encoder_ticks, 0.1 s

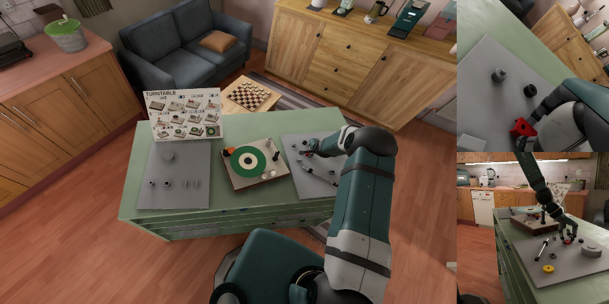R joints -10 70 82 -9 -10, 692 122 26, 3 -10 -99, 95 31 0, 8, tips 15 30 124, 16 61 125, 7 45 65. Torso joints 806. Base. Head 32 58. Camera -2 210 903, 45 28 -85, 53 -85 0
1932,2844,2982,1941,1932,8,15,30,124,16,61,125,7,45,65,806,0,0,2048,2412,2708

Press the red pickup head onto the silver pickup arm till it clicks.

1933,2846,2981,1941,1932,6,14,30,124,16,60,125,7,45,65,806,0,0,2048,2414,2708
